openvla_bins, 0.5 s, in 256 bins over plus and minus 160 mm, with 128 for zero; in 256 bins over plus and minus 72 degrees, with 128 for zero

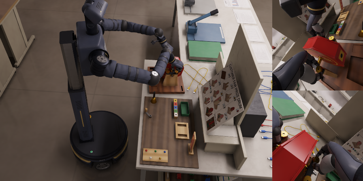R 309 -148 2019, -2 68 73, 99 -6 8, 9, tips 15 29 124, 15 63 125, 7 44 65, -10 41 58, -21 41 53. L 242 -256 2122, -3 68 73, -80 -46 40, 9, tips 15 -29 124, 15 -63 125, 7 -44 64, -10 -41 57, -22 -41 52. Base. Camera 1535, 2 -69 -73

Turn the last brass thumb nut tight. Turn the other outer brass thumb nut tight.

128 128 127 127 179 180 0 128 128 128 128 128 128 128 129 127 128 129 127 128 129 127 128 128 127 126 179 181 0 128 128 128 128 128 128 128 128 127 128 127 127 128 128 128 128 128 128
